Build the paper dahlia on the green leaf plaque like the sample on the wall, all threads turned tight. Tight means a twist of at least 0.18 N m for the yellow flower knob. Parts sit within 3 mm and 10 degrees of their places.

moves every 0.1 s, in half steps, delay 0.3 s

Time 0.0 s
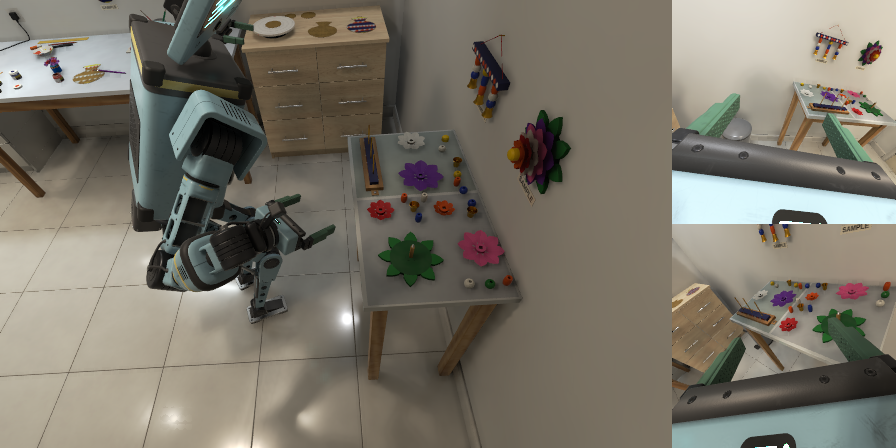C552 R483658385567534566568509427110e389688367 L410649603598515486486497401110e328701574

hold
B501499497
B502495489
B504489477
B506484465
B507479454
B509475445
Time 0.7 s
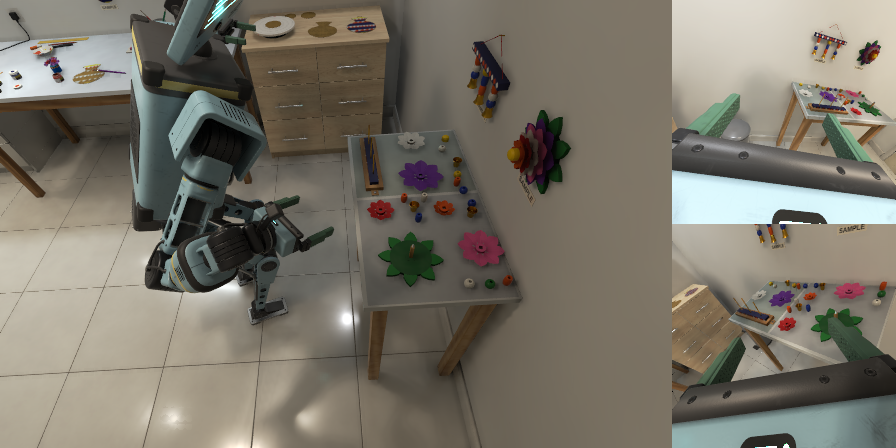C552 R482658382568535565566509426110e388688367 L414649602598515483484497401110e329701574

B510472437
B511469430
B511466425
B512464422
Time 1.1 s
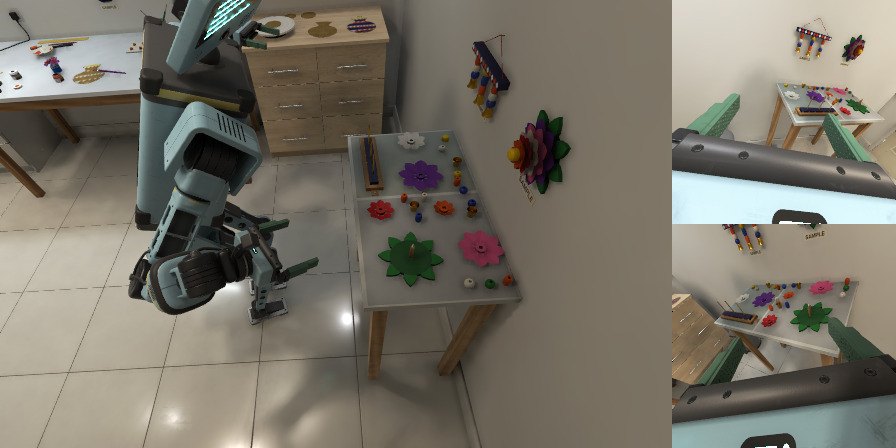C552 R473658358578535552553509415110e378688358 L443649585593515467467497406110e356701573

B512464421
B512464421
B511466424
B511467427
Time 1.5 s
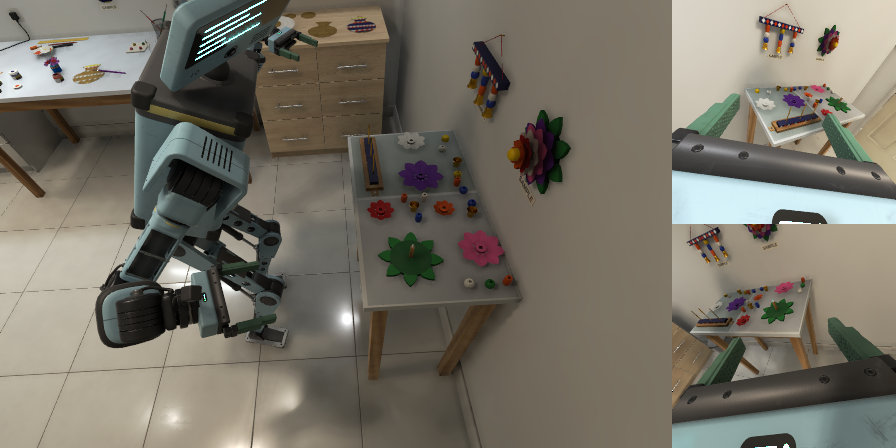C552 R454658328588535533532509406110e362688350 L478649556583515447446497416110e390701563

B510470433
B509473440
B508477448
B507481458
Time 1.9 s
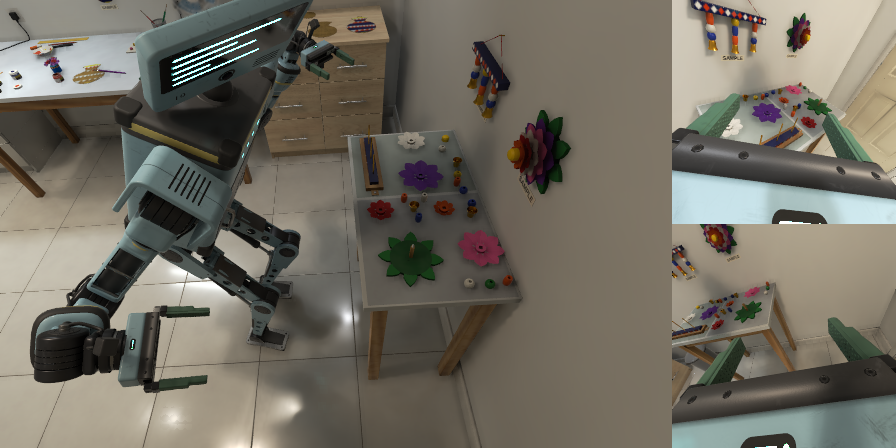C552 R431658304593535513511509401110e345688346 L503649521570515430429497429110e419701548

B505486470
B503492481
B501497492
hold
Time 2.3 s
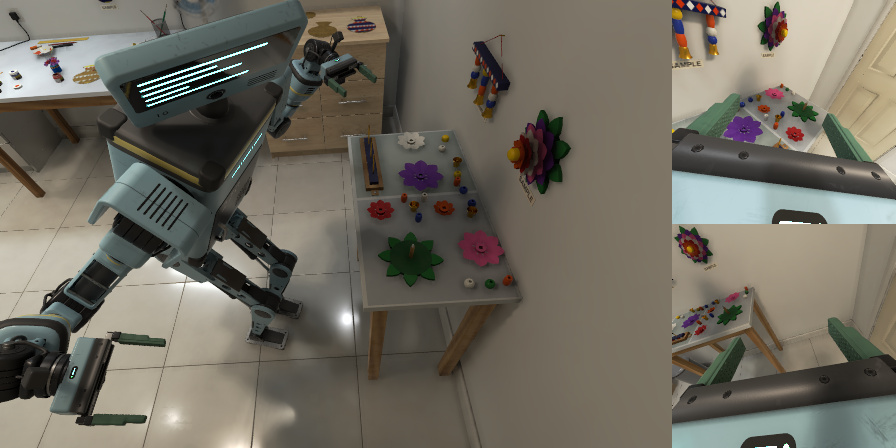C552 R414658292594535501498509400110e335688345 L515649498560515421421497439110e435701536

hold
hold
hold
hold
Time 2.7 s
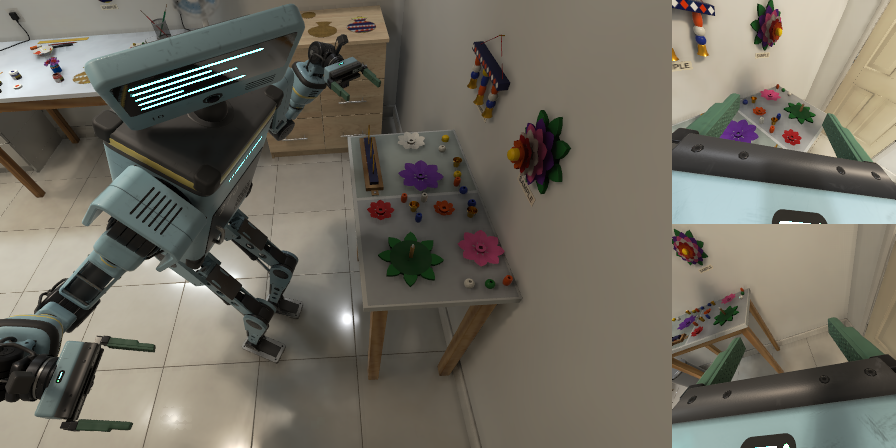C552 R412658292594534500496509400110e334688345 L516649497559515421420497440110e436701535

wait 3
L502500496
L505500492500502500500
L505502490498504501500
L507502486499506503500e516502499
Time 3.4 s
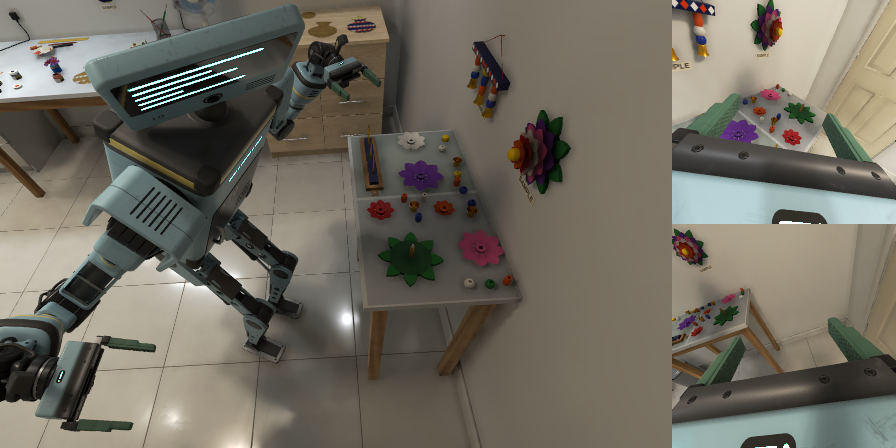C552 R412658291594535500496509400110e334688345 L516649496559515421420497440110e436701535

L509502480499506503500e521502499
L511502476499508503500e522500500
L512504474499510503500e523500499
L514504470499510503500e528500499
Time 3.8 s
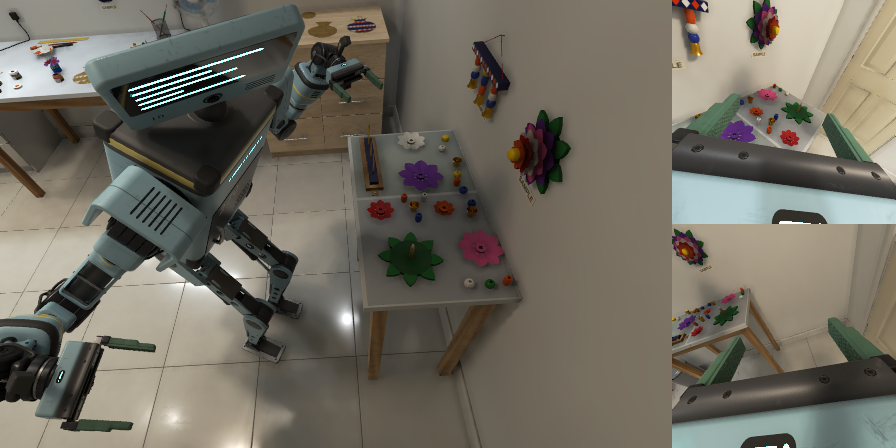C552 R412658291594535500496509400110e334688345 L517649493556515418418495443110e440701535

L513504465499510506500e531498499
L514504462499512506500e533496500
L513506458502514506500e535496499
L514506455503514505500e538494499
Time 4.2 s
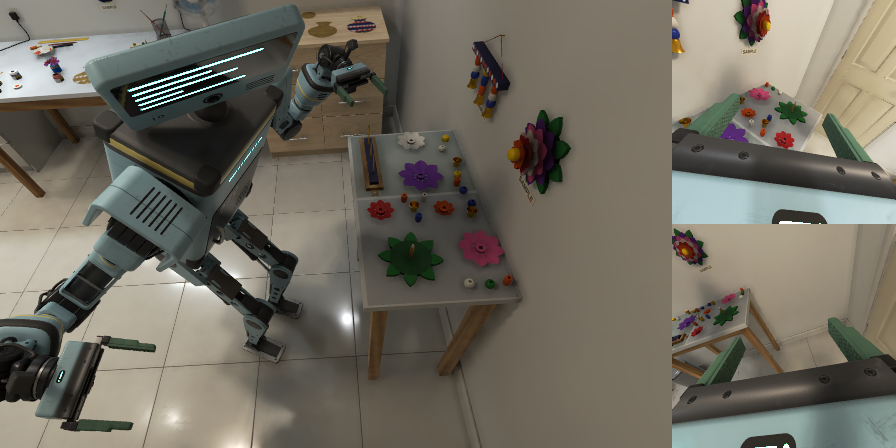C552 R412658291594535500496509400110e334688345 L520650486549516414414493450110e445701534

L514506451503514505500e539492498
L512508449504514507500e539492498
L511510447505514508500e542490499
L509512444505516508500e545488500
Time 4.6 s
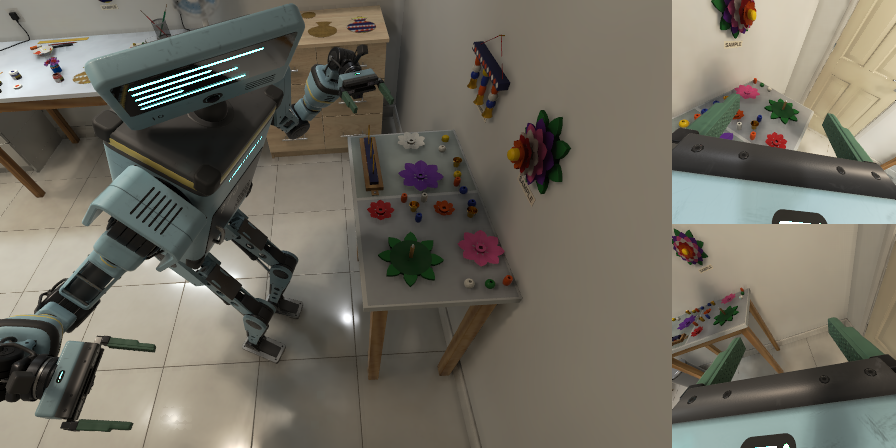C552 R412658291594535500496509400110e334688345 L523651478540519410410490458110e451700534

L508514442507516507500e545486500
L508514442510514508500e547482499
L505518442513514509500e547480499
L502522444513516509500e544478498
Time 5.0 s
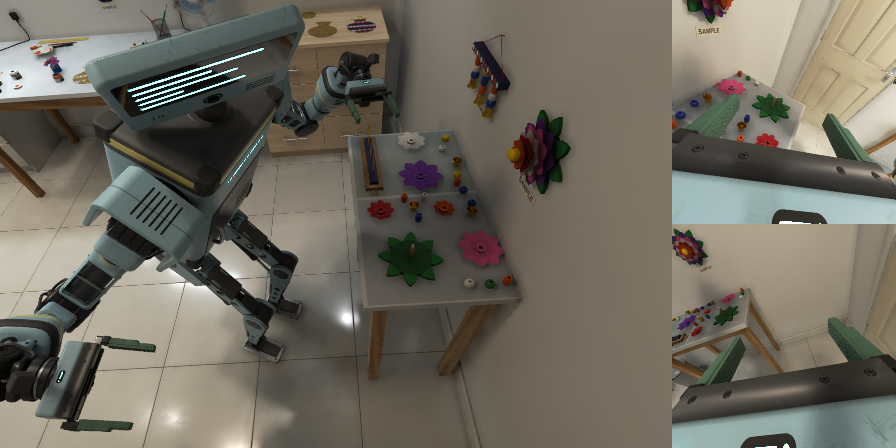C552 R412658291594535500496509400110e334688345 L525654464527526407406486469110e463697534

L500526445515514509500e544476498
L500528448517512508500e544474498
L499532451520512509500e543472501
L499536453520512509500e542468502
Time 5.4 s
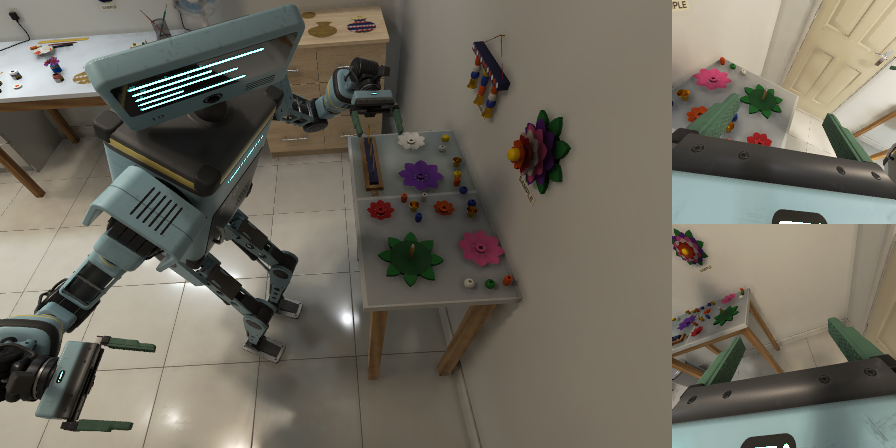C552 R412658291594535500496509400110e334688345 L525658452514536408404482478110e473693533

L497540459522510508500e538466504
L497544466524508508500e535466503
L497548473524506508500e534464502
L499552479526504507500e531462504
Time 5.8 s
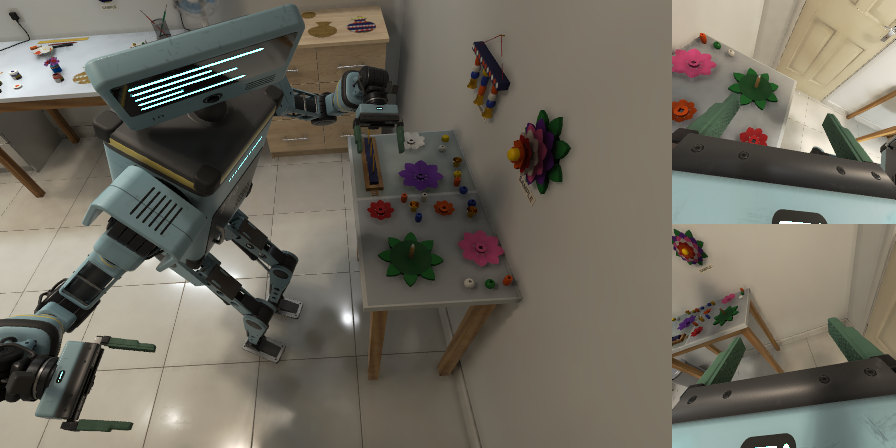C552 R412658291594535500496509400110e334688345 L525666441504551414403480484110e482686533

L500552486526502507500e529462505
L503552493528500506500e528460506
L507552500528498506500e525458505
L509548503524496504500e522458505
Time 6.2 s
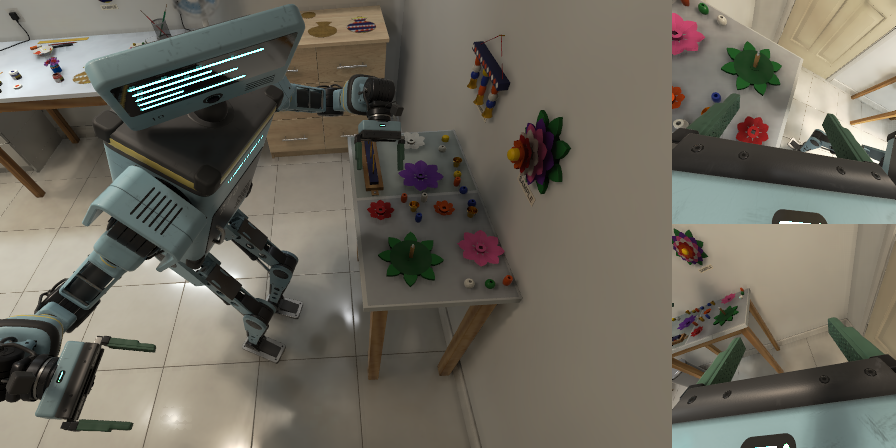C552 R412658291594535500496509400110e334688345 L524677436498566425404478483110e489678534

L516544506523492502500e520458509
L520540509520488501500e519458507
L526532512516486499500e516456506
L530528514515484497500e514456507
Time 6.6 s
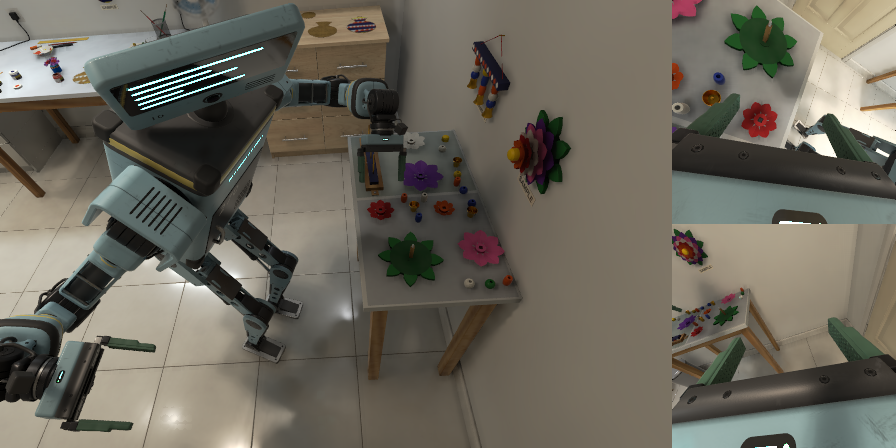C552 R412658291594535500496509400110e334688345 L527688437498579439405479476110e494669535

L534524516512482497500e512456507
L535520518509482496500e508458509
L538516523508480495500e507458507
L540516524507480496500e504460509
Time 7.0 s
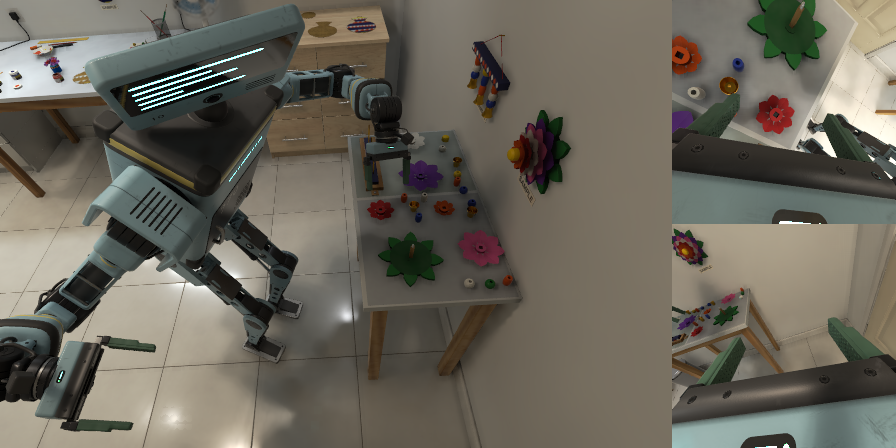C552 R412658291594535500496509400110e334688345 L532694439504585448408483464110e496662536

L540514529506480494500e501462509
L541512533506480494500e498464511
L539512534504480495500e496468512
L537510536503480493500e495470510
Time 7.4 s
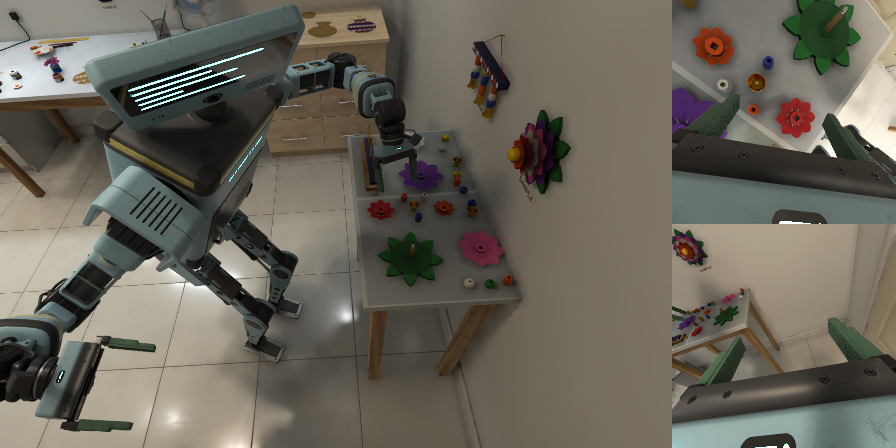C552 R412658291594534500496509400110e334688345 L540697444514588454414488450110e498653538

L535510539503480493500e491472513
L533506540503482493500e490472514
L530508540501482494500e490476511
L529506541501482494500e489480512
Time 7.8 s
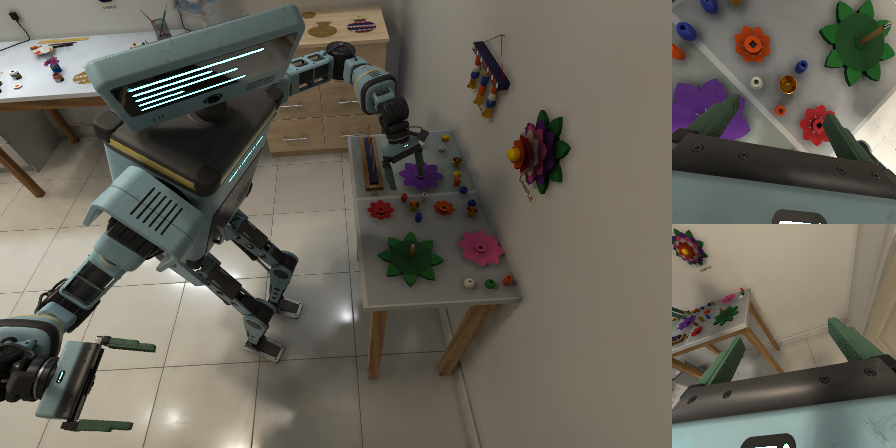C552 R412658291594534500496509400110e334688345 L550700453526588461423494436110e497645541

L526506540501484494500e489478512
L525506539500484496500e491484508
L523504535500486496500e491484508
L519504533501488497500e491488508
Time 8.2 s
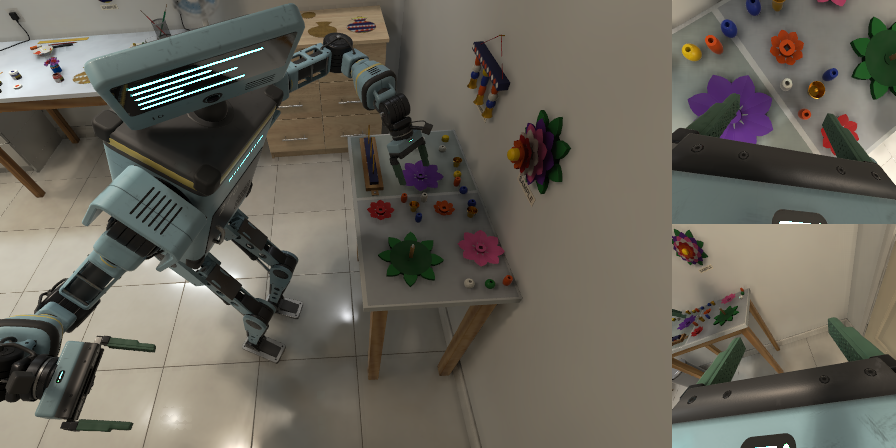C552 R412658291594535500496509400110e334688345 L556702461535587465432498427110e494640543

L517504534501488497500e489492509
L515504531498488497500e489488509
L513504527498490497500e489488509
L511502524499492498500e493496504
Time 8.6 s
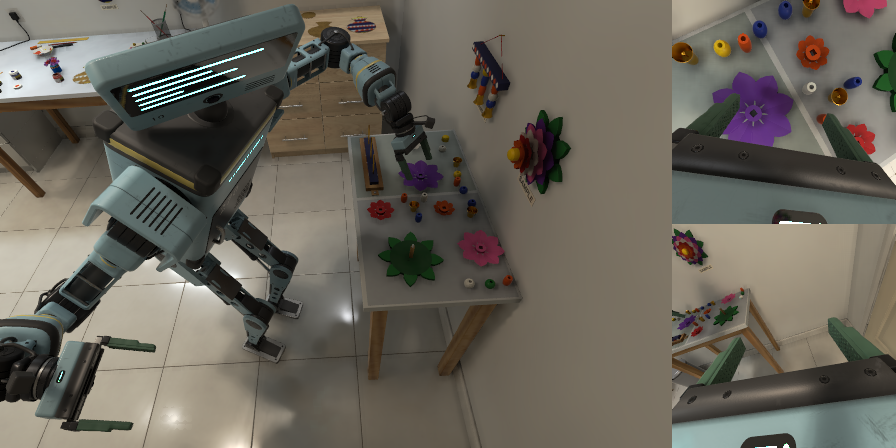C552 R412658291594535500496509400110e334688345 L561702469540586469439500421110e492638545

L509502521499492498500e495498503
L506504517501494497500e497496502
L505502516501496497500e497498502
L504500509500496500500e498498501
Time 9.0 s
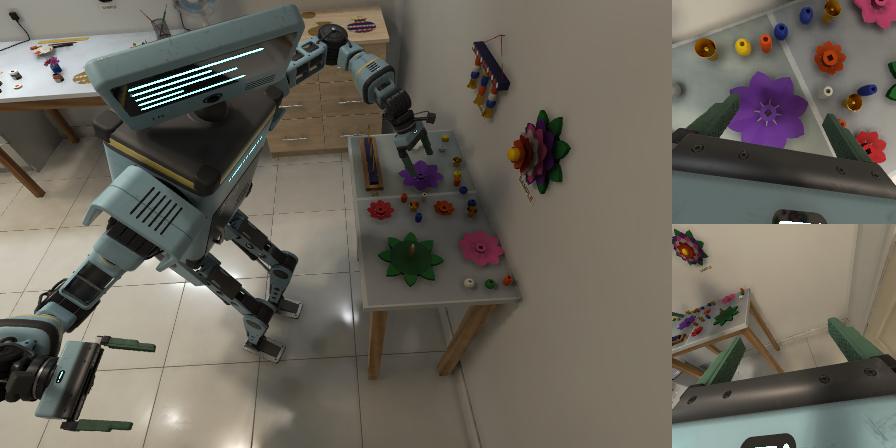C552 R412658291594534500496509400110e334688345 L563703474544585471445499417110e490636547

L503500508e498498501
L502502503500498500500e500500500
Le500500500
hold
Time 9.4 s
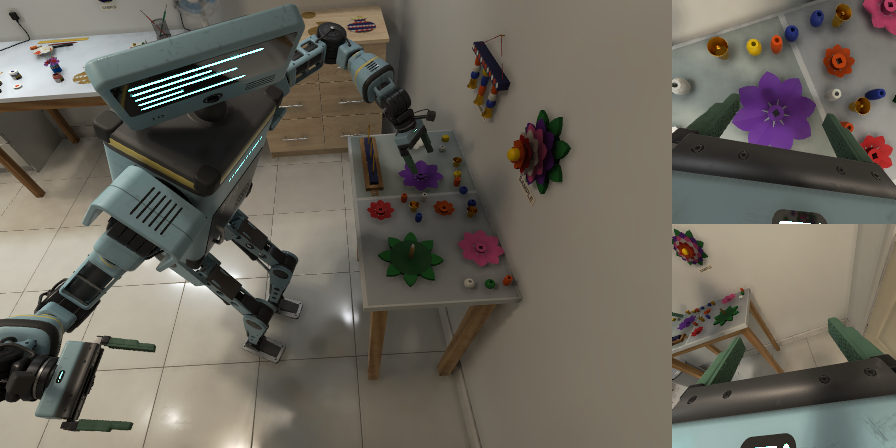C552 R412658291594534500496509400110e334688345 L564703476545585472447500415110e490635547

hold
hold
L498514501500500500465
L498526501500500500460
L500532500500500500460
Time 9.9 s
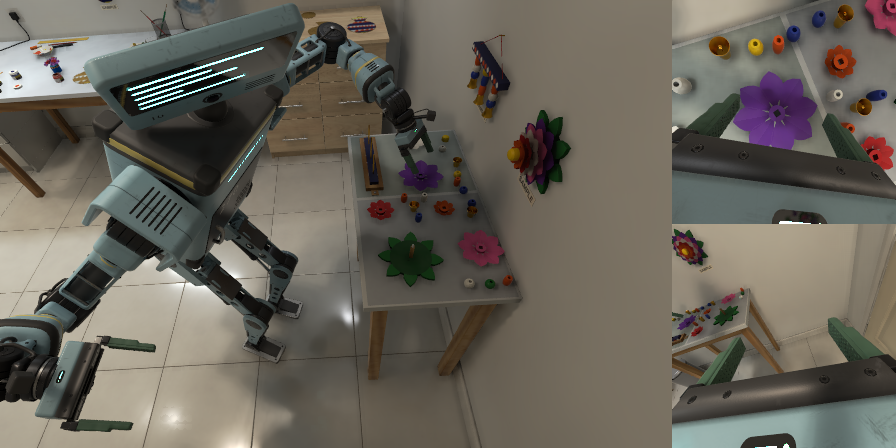C552 R412658291594535500496509400110e334688345 L564703477546585472448500415110e490635547

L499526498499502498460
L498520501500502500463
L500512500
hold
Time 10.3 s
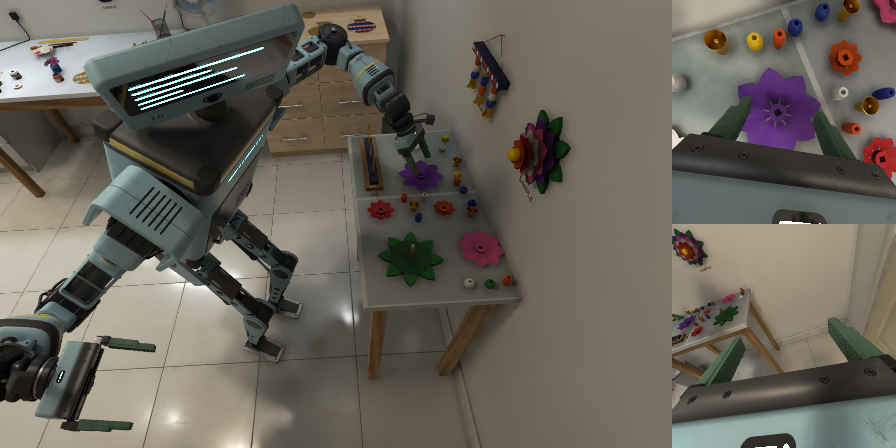C552 R412658291594535500496509400110e334688345 L564708477545585472448500415074e491636546

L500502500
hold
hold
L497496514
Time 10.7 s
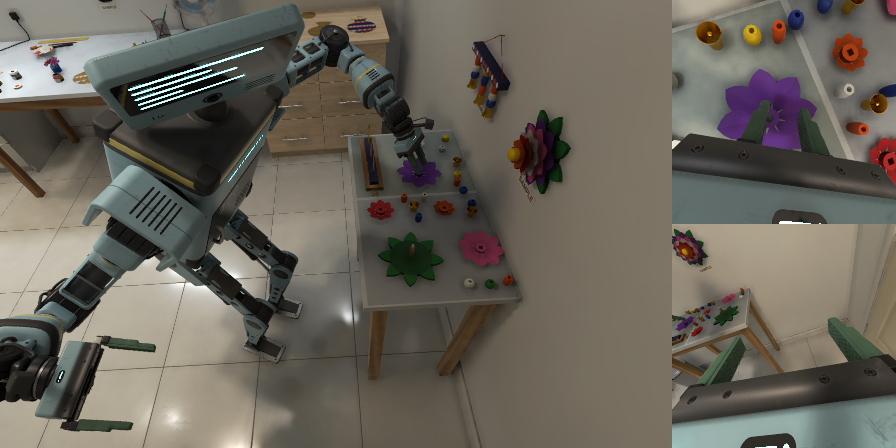C552 R412658291594535500496509400110e334688345 L564711477545585472447500415037e491637546

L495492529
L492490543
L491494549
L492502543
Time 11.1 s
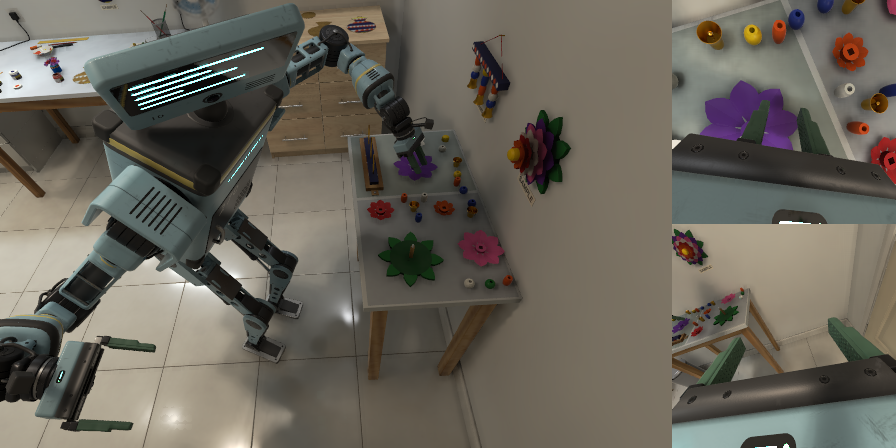C552 R412658291594535500496509400110e334688345 L564711479545585472447500415037e489637548

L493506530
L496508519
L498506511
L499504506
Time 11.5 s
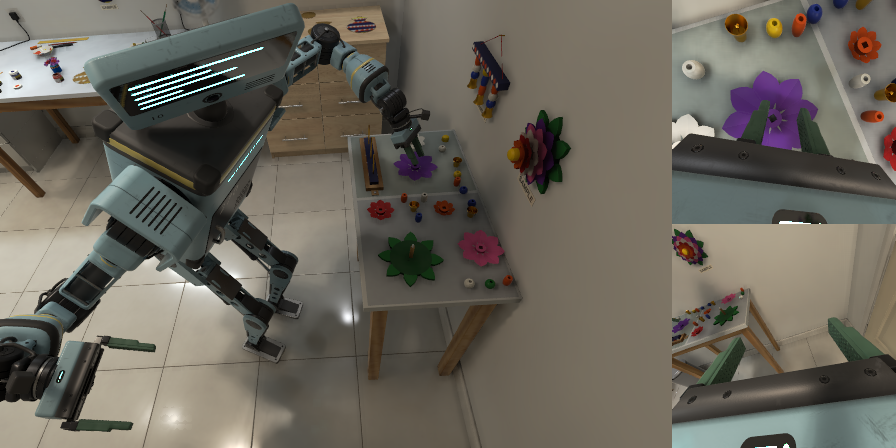C552 R412658291594534500496509400110e334688345 L562710488545585472447500415037e482638552

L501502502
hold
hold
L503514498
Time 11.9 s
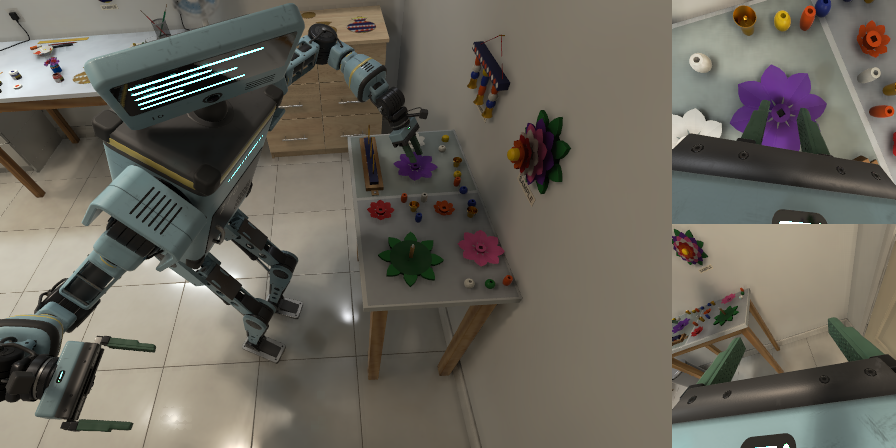C552 R412658291594535500496509400110e334688345 L562711490545585472447500415037e482638553

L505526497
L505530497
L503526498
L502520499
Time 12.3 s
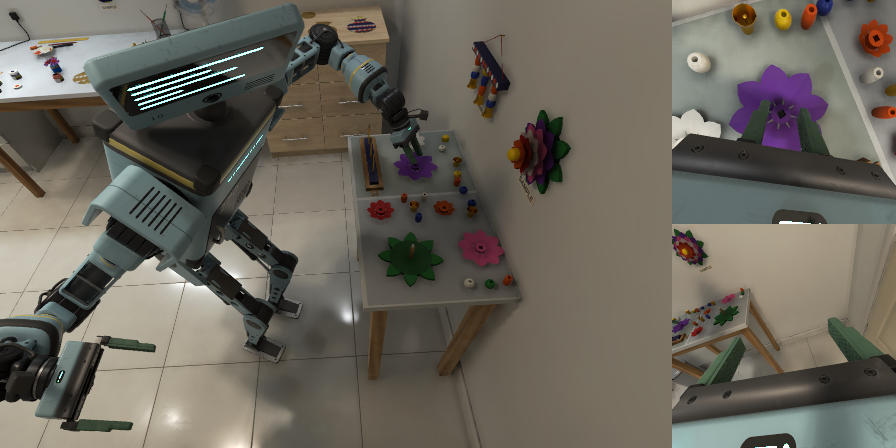C552 R412658291594535500496509400110e334688345 L562714490545585472447500415037e483639552

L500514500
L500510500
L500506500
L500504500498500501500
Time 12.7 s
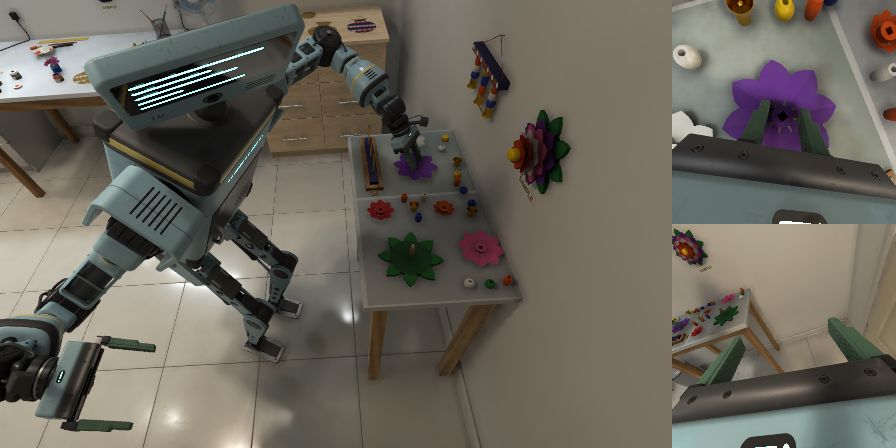C552 R412658291594535500496509400110e334688345 L563718489545585472447500415037e485639551

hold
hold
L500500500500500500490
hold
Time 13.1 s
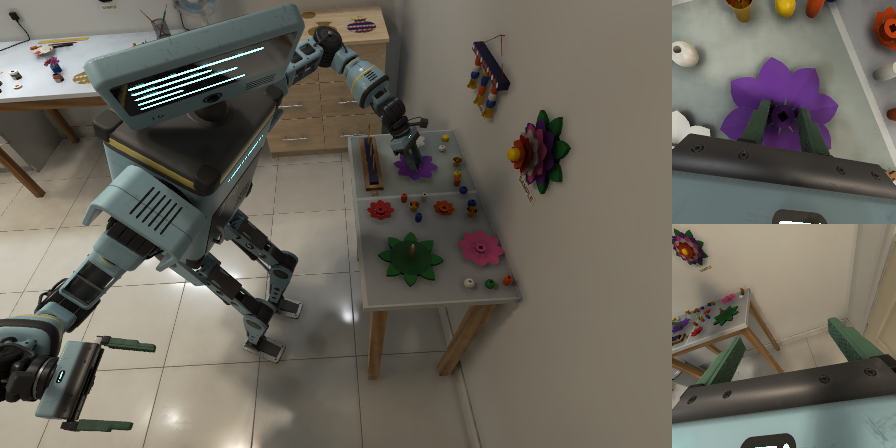C552 R412658291594535500496509400110e334688345 L563719489545585471447499415037e485640551

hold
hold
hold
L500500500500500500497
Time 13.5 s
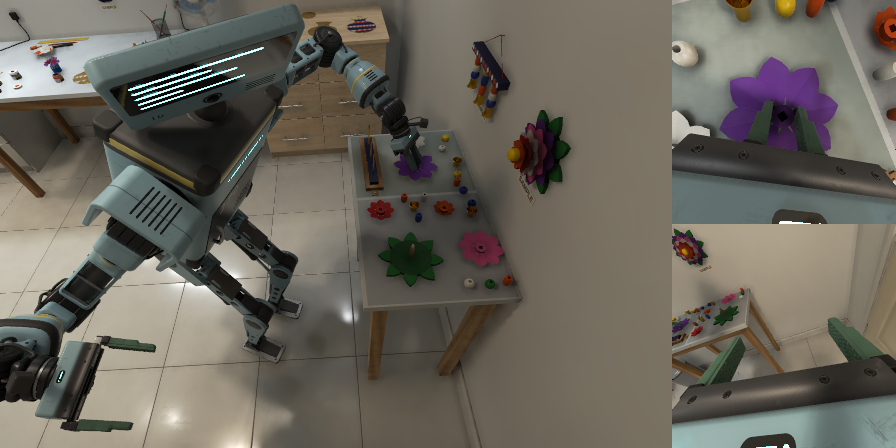C552 R412658291594535500496509400110e334688345 L563719489545585471447499415029e485640551

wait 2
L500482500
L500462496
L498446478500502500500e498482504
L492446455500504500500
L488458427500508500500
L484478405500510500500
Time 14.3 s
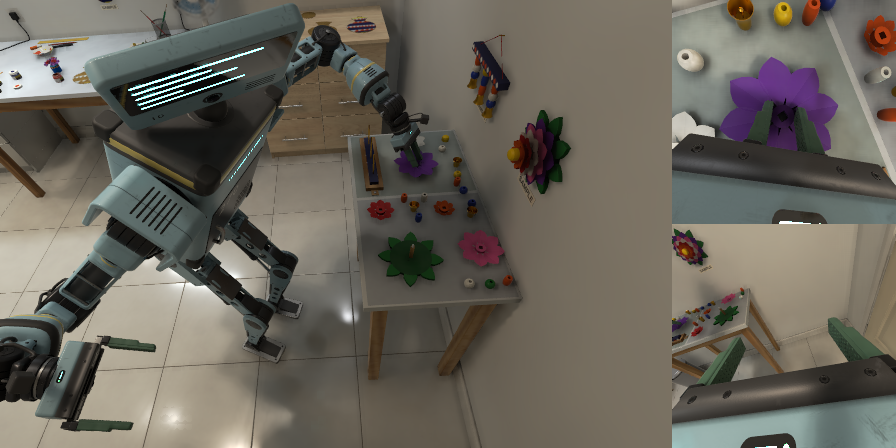C552 R412658291594535500496509400110e334688345 L563714489545585471447499415029e484639551

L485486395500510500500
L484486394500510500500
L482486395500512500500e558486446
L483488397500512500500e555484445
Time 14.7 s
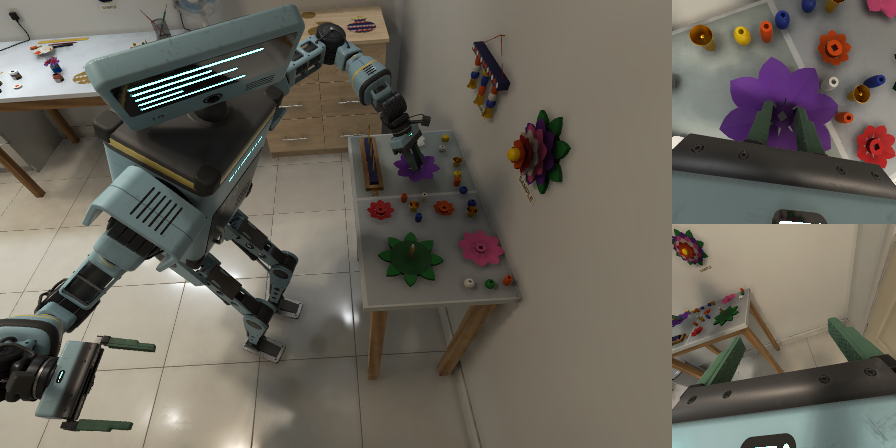C552 R412658291594535500496509400110e334688345 L560706469543585468441499419029e492636545

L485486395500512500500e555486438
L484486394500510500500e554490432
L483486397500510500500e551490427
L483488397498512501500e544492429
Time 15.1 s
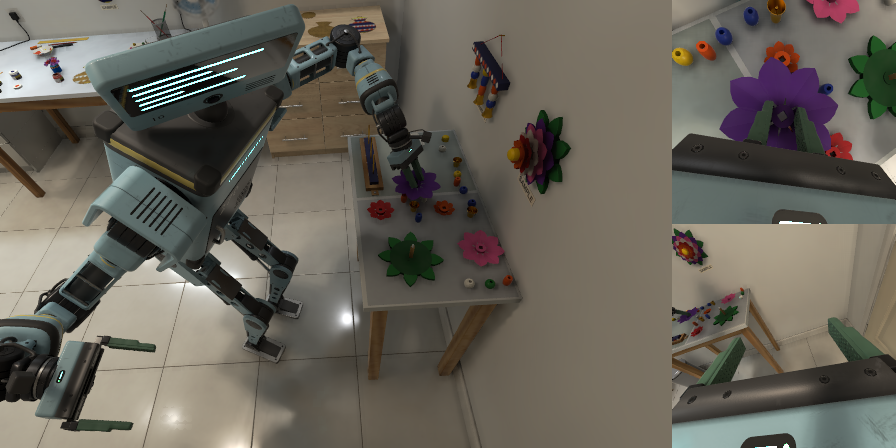C552 R412658291594535500496509400110e334688345 L556704449540585465436500424029e501634537

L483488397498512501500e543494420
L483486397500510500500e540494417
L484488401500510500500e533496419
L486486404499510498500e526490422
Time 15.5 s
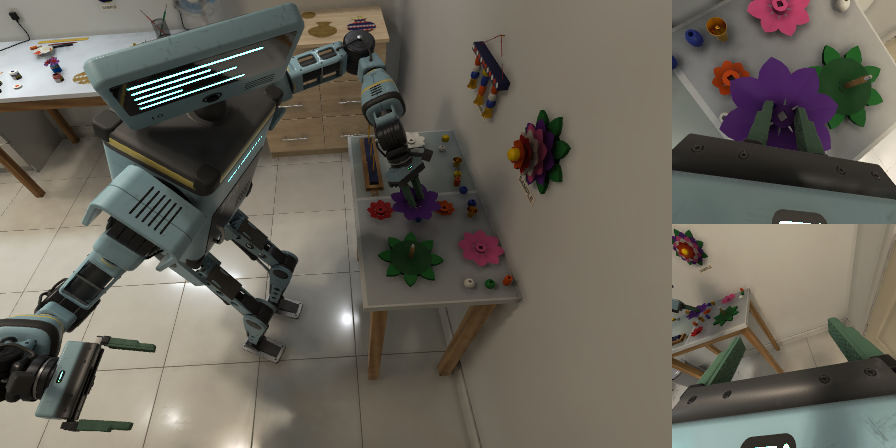C552 R412658291594535499496509400110e334688345 L552700424537585461429499430029e514631517

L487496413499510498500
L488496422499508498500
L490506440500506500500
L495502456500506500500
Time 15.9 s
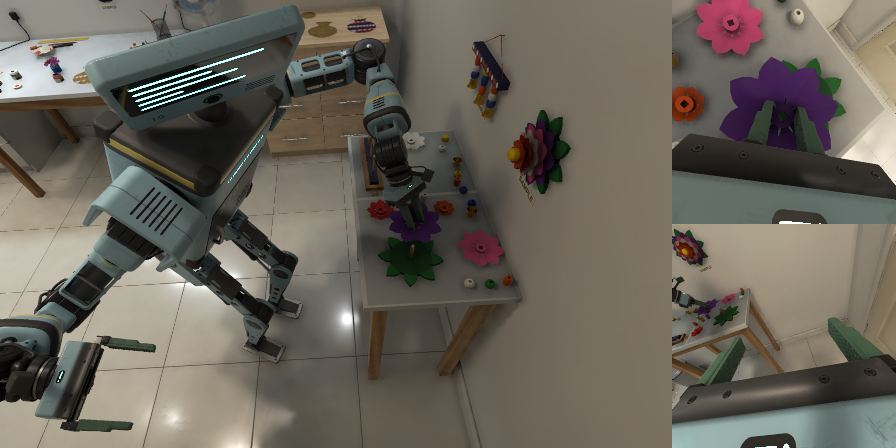C552 R412658291594535499496509400110e334688345 L548698403534584459424499435029e519630499

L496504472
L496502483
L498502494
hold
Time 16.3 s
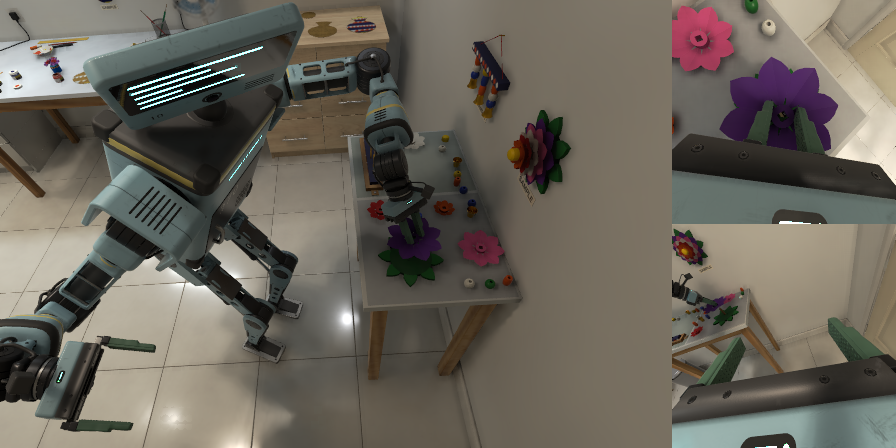C552 R412658291594535500496509400110e334688345 L546699393532585458421499438029e521631490

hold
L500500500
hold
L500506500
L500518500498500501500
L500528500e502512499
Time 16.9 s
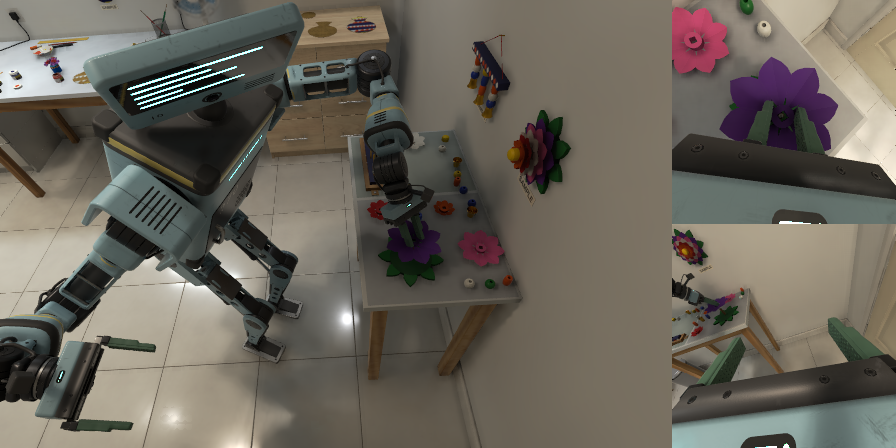C552 R412658291594535500496509400110e334688345 L546699392532585458421499438029e521632489

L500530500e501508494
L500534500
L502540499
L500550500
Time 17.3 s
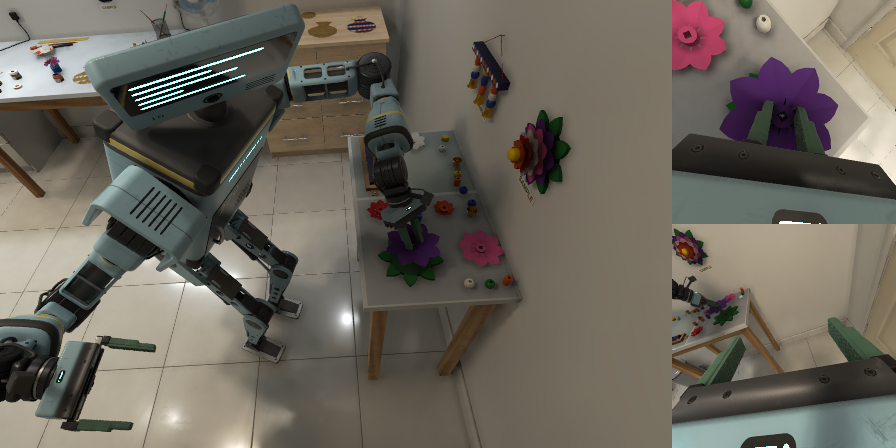C552 R412658291594535500496509400110e334688345 L546704392532584457421499438029e521634489

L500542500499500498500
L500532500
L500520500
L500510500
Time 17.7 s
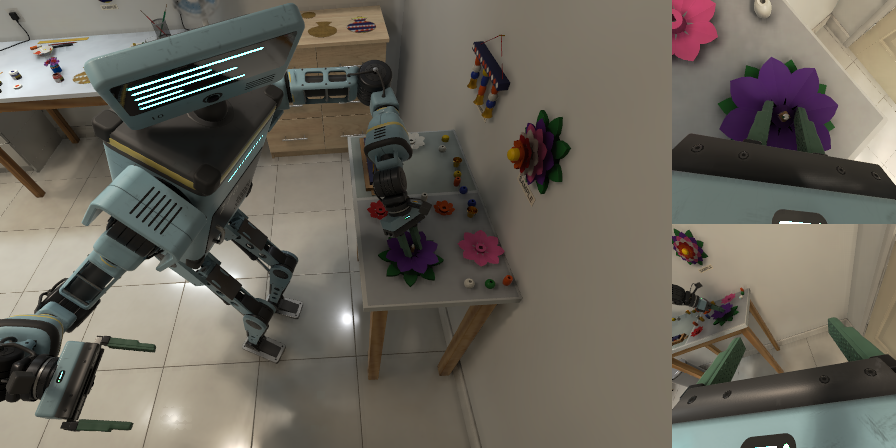C552 R412658291594535500496509400110e334688345 L546712392532584457421499438029e521638488

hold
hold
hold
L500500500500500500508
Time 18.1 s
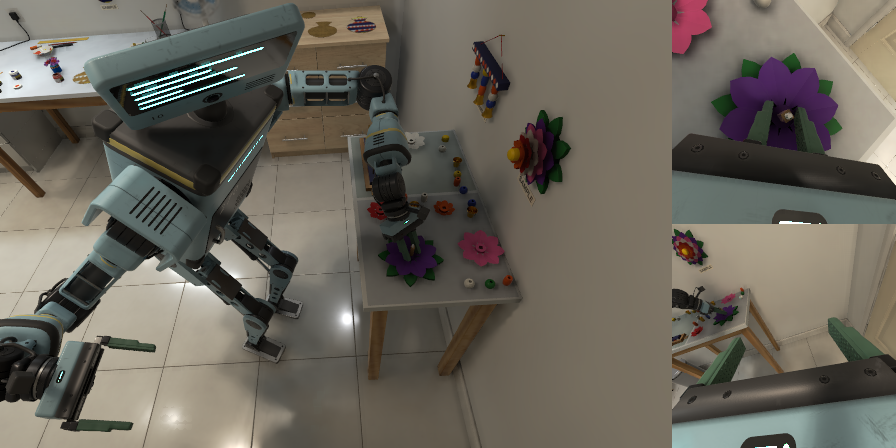C552 R412658291594535500496509400110e334688345 L546716392533584457421499438029e521642487

hold
hold
hold
hold
hold
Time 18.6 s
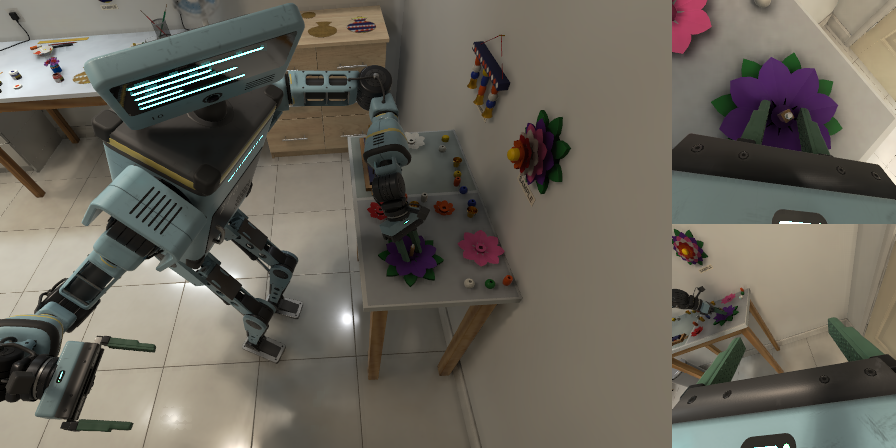C552 R412658291594535500496509400110e334688345 L546716392533584457421499438037e521642487

L494484509
L488466518
L481442526e497460533
L485434529500498500500e496452534
L521444522499492498500
L562464512498488497500
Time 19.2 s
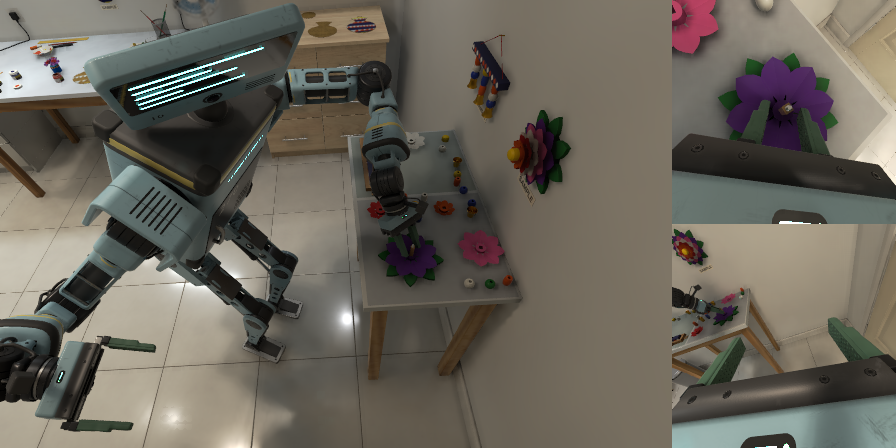C552 R412658291594535500496509400110e334688345 L544709395533584457421499438037e521637492

L591494505498486497500
L605516504498484497500
L603526505498486497500e505518471
L599524505498488497500
